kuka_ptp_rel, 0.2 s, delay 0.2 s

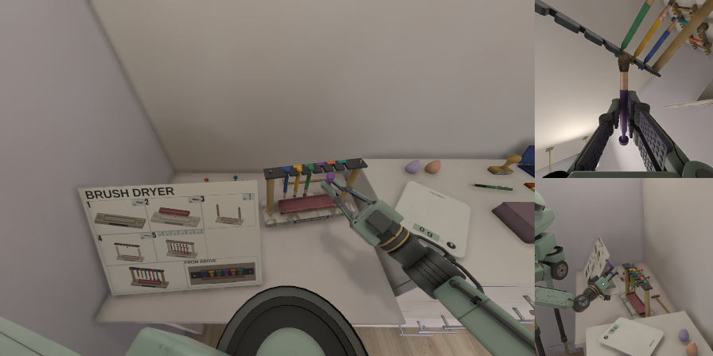R joints 114 108 -108 138 41 53 11, 556 -41 251, 51 83 23, -65 54 -53, 10. Torso joints 611. Base. Camera 234 23 563, 68 20 -71, 28 -96 0

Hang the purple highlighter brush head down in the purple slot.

PTP_REL {A1 -1.87, A2 -4.10, A3 -2.00, A4 1.53, A5 8.69, A6 -11.35, A7 -2.69}
GRIP(6.5)
SET_torso({t1 2.4})
